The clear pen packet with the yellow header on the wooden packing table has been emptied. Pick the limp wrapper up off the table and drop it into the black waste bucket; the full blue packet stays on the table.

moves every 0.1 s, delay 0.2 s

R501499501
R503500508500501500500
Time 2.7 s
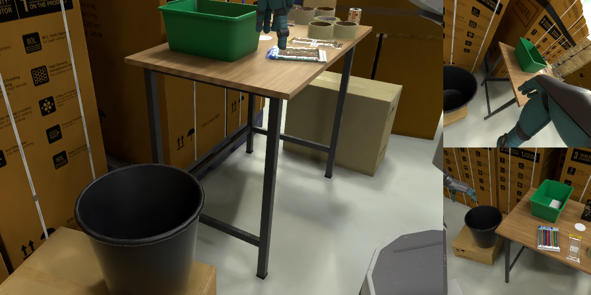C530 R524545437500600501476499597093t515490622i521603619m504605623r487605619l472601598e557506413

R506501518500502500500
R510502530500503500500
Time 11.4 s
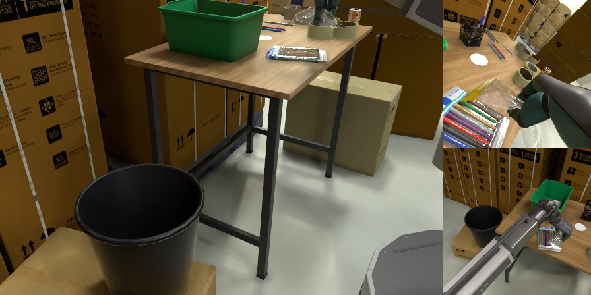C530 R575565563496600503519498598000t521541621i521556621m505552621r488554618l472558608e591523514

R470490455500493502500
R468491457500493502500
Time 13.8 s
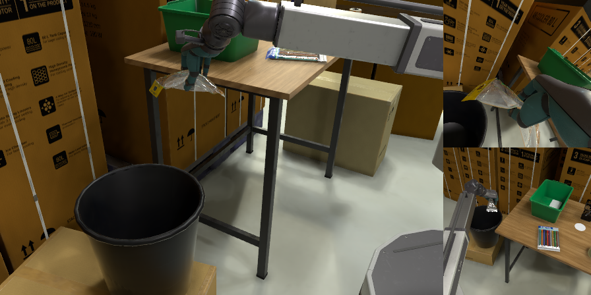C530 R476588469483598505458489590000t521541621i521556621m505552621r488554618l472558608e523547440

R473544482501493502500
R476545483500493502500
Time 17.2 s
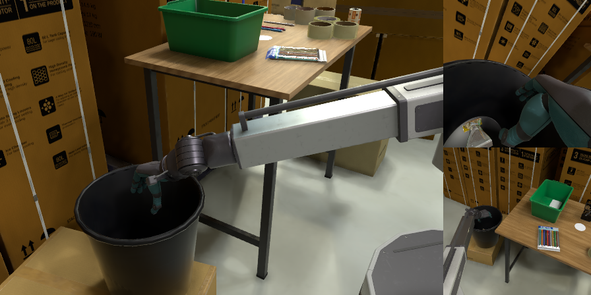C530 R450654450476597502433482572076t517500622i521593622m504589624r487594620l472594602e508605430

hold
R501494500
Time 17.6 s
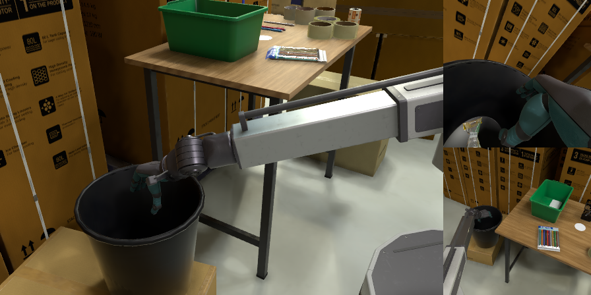C530 R450653450476597502433482572080t517500622i521595622m504595623r487595620l472595602e508604430

R507458494
R507453493500499500500
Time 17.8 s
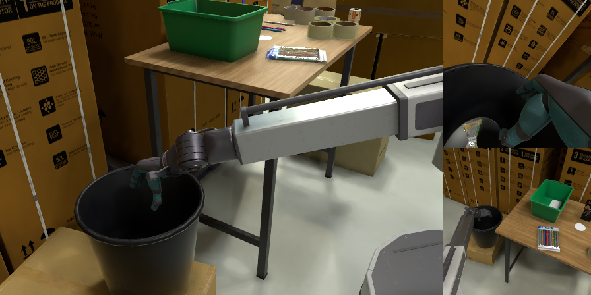C530 R451646448476597502433482572080t517500622i521595622m504595623r487595620l472595602e509598429

R507451493
R506456493
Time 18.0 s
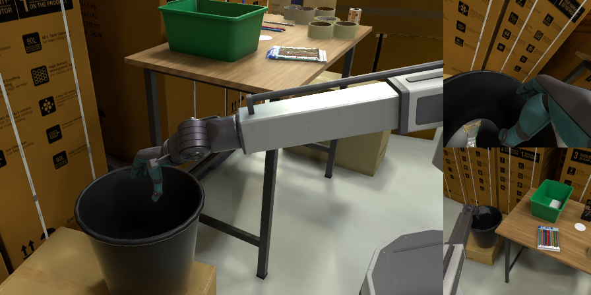C530 R452639447476597502433482572080t517500622i521595622m504595623r487595620l472595602e510594429

R505463494
R504474497
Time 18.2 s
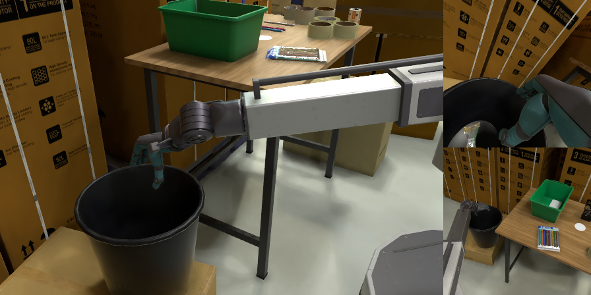C530 R454627445476597502433482572080t517500622i521595622m504595623r487595620l472595602e513581427

R502487500
hold
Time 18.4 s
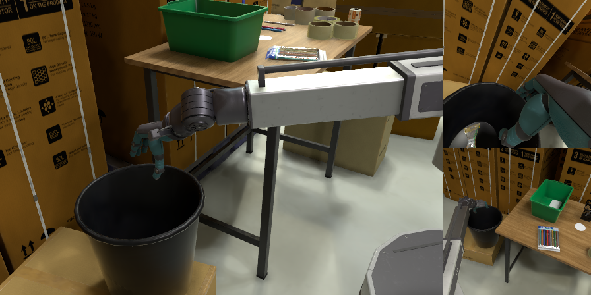C530 R455621444476597502433482572080t517500622i521595622m504595623r487595620l472595602e514576426

hold
hold
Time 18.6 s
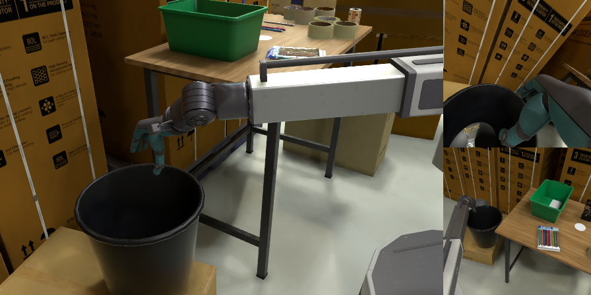C530 R455620444476597502433482572080t517500622i521595622m504595623r487595620l472595602e514575426

hold
hold
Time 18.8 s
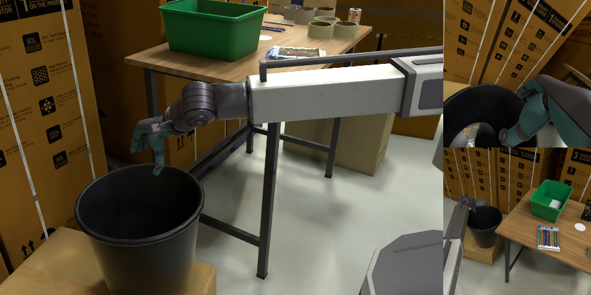C530 R455620444476597502433482572080t517500622i521595622m504595623r487595620l472595602e514575426

hold
hold
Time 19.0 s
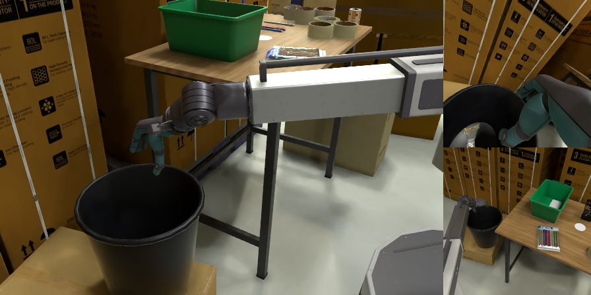C530 R455620444476597502433482572080t517500622i521595622m504595623r487595620l472595602e514575426

hold
hold
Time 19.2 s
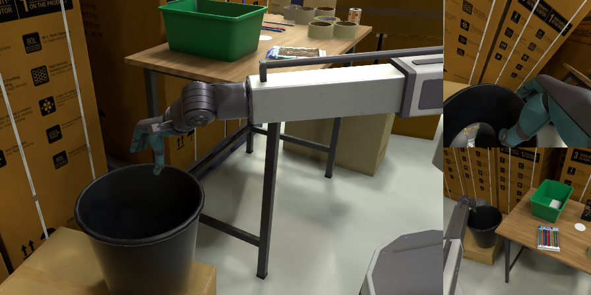C530 R455620444476597502433482572080t517500622i521595622m504595623r487595620l472595602e514575426

done
